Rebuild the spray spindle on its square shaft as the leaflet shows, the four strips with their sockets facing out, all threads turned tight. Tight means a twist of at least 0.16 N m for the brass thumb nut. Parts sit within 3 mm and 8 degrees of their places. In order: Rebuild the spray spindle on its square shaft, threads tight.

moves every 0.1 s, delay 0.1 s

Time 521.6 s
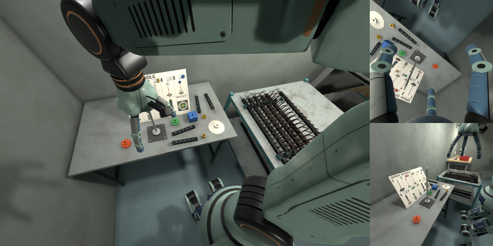C555 R473579305500600500409500459142t500418647i571541647m429541647e548502264

hold
R500503500
R500510500e500509500
R500517500e500518501
R500520499e501522501
R500517499e501519500
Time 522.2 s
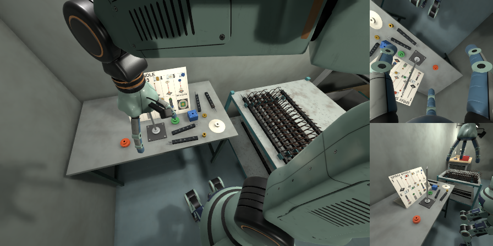C555 R473580305500600499409500459142t500418647i571541647m429541647e548501264

R500511501e501512500
hold
hold
hold
hold
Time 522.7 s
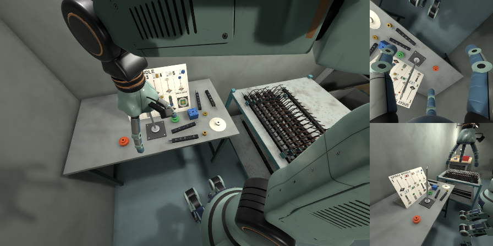C555 R473579305500600500409499459142t500418647i571541647m429541647e548502264

hold
B501501499
B503505497
B507510495
B512516491
B516522488
B518526486
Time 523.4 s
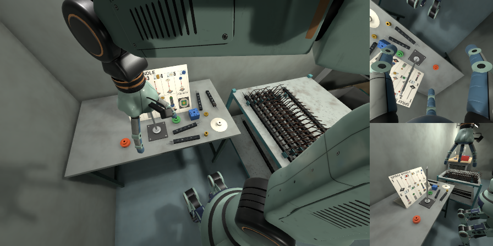C555 R473579305499600500409499458142t500418647i571541647m429541647e548502264

B521530484
B523532482
B525534481
B525535480
B525534481
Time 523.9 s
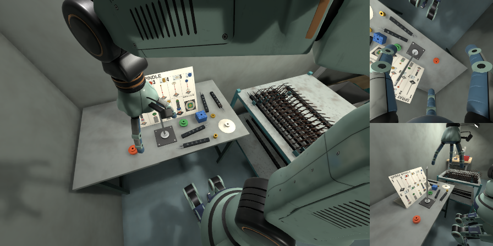C555 R473579305500600500409499459142t500418647i571541647m429541647e548502264

B524533482
B522531483
B520528484
B517524486
B514519489
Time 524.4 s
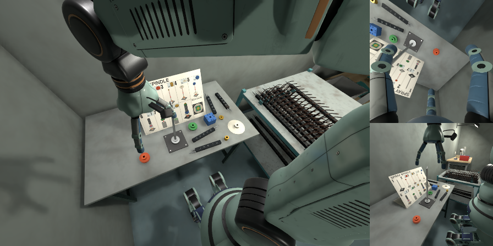C555 R473579305500600499409499459142t500418647i571541647m429541647e548502264

B510514492
B506509495
hold
hold
hold
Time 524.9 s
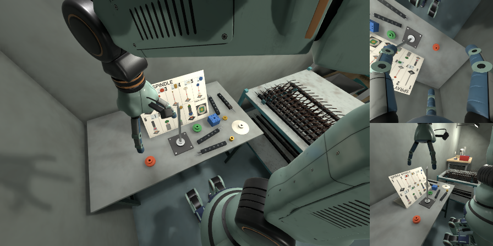C555 R474579305500600499409500459142t500418647i571541647m429541647e549502264

hold
hold
R499506500t500507500i494497500m506497500
R499513500t500512500i490494500m510494500
R496526501t500511500i490494500m510494500
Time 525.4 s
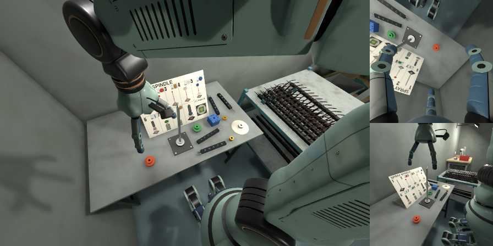C555 R473580305500600500409500458142t500420647i569540647m431540647e548502264

R493540501t500509499i491495499m509495499
R488551501t500506500i491495500m509495500
R484556501t500505500i490495500m510495500
R482558502500501501500t500505500i490494500m510494500
R481558502500502501500t500507500i490494500m510494500
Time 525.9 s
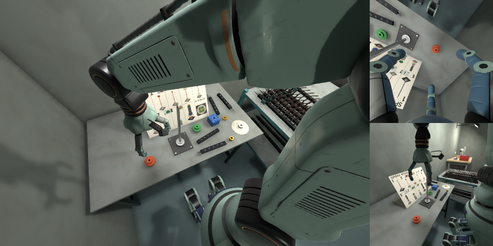C555 R468603305500600499409500459110t500435647i553531647m447531647e537504270

R480558502501503500500t500508500i490494500m510494500
R479557502501503500500t500508500i490494500m510494500
R481558502500503501500t500508500i490494500m510494500
R484559503500503501500t500508500i490494500m510494500
R488556502501502501500t500509500i490494500m510494500
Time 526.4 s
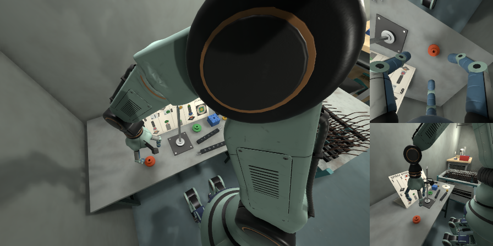C555 R458635307501600499407501463079t500446647i538522647m462522647e515513281

R491554501501502501500t500511500i495497500m505497500
R495546500t500512500i496498500m504498500
R497537500t500512500
R499524500t500502499i494497498m506496498
R500513500t500504500i499500500m501500500
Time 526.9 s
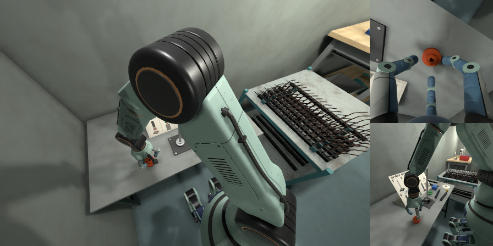C555 R453662307501600500406501466054t500463647i529517647m471517647e498528290

R500506500
hold
hold
R500500500i501500500m499500500
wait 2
R500503501t500505500i495497500m505497500
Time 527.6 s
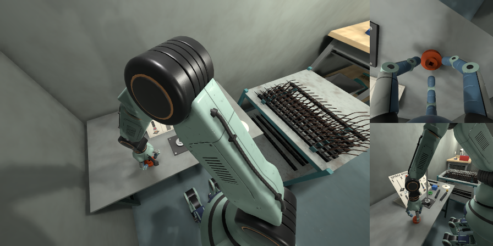C555 R453666307500600500406500466050t500467647i529517647m471517647e496530291

R499507501
R499509501t500506500
R500509501t500505500i495497500m505497500
R500508500t500505500i495497500m505497500
R500506500t500505500i495497500m505497500
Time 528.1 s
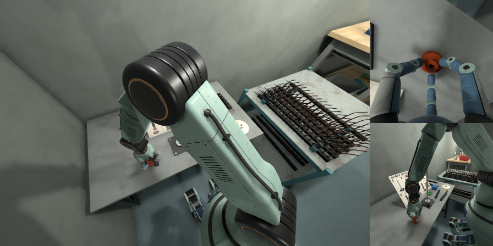C555 R453670308500600500406500466036t500474647i522513647m478513647e494532292

R500503500t500505500i495497500m505497500
R500501500t500505500i495497500m505497500
Rt500503500i495497500m502499500
Rt500505498i494497497m506496497
Rt500510495i488493493m512493493
Rt500514493i483490490m518490490
